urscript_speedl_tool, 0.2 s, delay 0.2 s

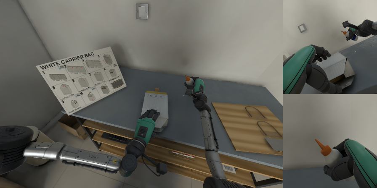R 295 409 559, -26 44 86, 56 -65 50, 3, tips 16 34 123, 21 55 124, 4 49 123, -12 52 120, -27 88 110. L 68 451 278, 42 68 60, -15 71 -69, 85, tips 15 3 124, 21 -97 125, 4 -97 125, -12 -98 122, -27 -98 106. Base. Head 0 34. Camera 526, 0 68 73, 100 0 0

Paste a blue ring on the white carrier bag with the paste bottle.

speedl(in_tool([-0.020, 0.003, 0.120, 0.04, 0.48, 1.17]), a=5) # right
rq_move(255) # right
set_thumb([0.000, 0.000, 0.000]) # right
set_index([0.000, 0.000, 0.000]) # right
set_middle([0.000, 0.000, 0.000]) # right
set_ring([0.000, 0.000, 0.000]) # right
set_little([0.000, 0.000, 0.000]) # right
speedl(in_tool([0.000, 0.000, 0.000, 0.00, 0.00, 0.00]), a=5) # left
rq_move(30) # left
set_thumb([0.000, 0.000, 0.000]) # left
set_index([0.000, 0.000, 0.000]) # left
set_middle([0.000, 0.000, 0.000]) # left
set_ring([0.000, 0.000, 0.000]) # left
set_little([0.000, 0.000, 0.000]) # left
set_base([0.000, 0.000, 0.00])
set_head([0.00, 0.00])
